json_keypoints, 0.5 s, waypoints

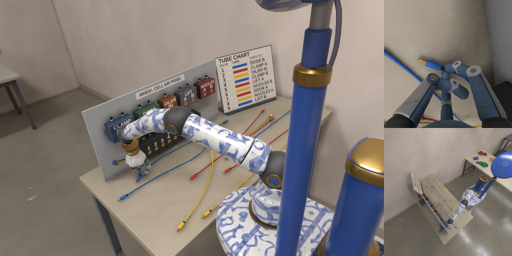R 676 122 11, 9 -13 -99, 51 -84 16, 14, tips 0 28 101, 8 -3 142, -9 -1 142. Base. Camera -231 572 814, 65 -57 -51, -70 -71 -9
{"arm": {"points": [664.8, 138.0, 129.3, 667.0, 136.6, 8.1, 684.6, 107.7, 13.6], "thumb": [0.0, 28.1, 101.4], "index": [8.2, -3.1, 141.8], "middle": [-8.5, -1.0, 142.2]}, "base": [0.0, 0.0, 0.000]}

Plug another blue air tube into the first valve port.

{"arm": {"points": [633.6, 133.0, 154.7, 637.8, 128.2, 34.5, 646.9, 110.6, 37.2], "thumb": [0.0, 28.0, 100.2], "index": [-0.9, -0.8, 138.5], "middle": [5.4, -7.4, 132.3]}}
